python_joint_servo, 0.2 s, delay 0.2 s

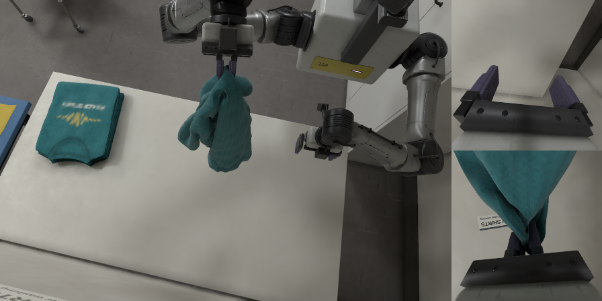R joints 117 60 -58 101 84 -94 31, 479 -357 655, 82 14 -55, -17 98 0, 10. L joints 85 3 -65 95 87 -115 91, 443 -71 329, 0 0 -100, 0 100 0, 94. Torso joints 304. Base. Camera 794 -305 1138, -34 -4 -94, -21 98 3
right.servo_j([2.051, 1.048, -1.011, 1.760, 1.469, -1.643, 0.540])
right.gripper.move(0.010)
left.servo_j([1.485, 0.048, -1.129, 1.661, 1.519, -2.014, 1.583])
left.gripper.move(0.094)
torso.move(0.304)
base.move(0.000, 0.000, 0.000)

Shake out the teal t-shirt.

right.servo_j([1.902, 1.162, -1.048, 1.894, 1.535, -1.657, 0.562])
right.gripper.move(0.006)
left.servo_j([1.485, 0.048, -1.129, 1.660, 1.518, -2.013, 1.582])
